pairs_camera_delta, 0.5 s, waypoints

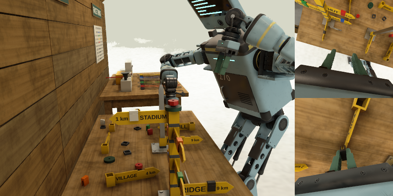R 146 110 1720, 0 98 22, 48 19 -86, 15. L 291 -110 1086, -25 95 20, -12 -23 97, 47. Base. Camera 610, -4 -97 -23

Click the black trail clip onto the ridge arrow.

R: position x=+36 y=+33 z=-190 rotation rx=-1.4 ry=+19.4 rz=+10.3 grip=-15 | L: position x=+0 y=-1 z=+0 | base forward=+0 left=+0 turn_left=+0.0
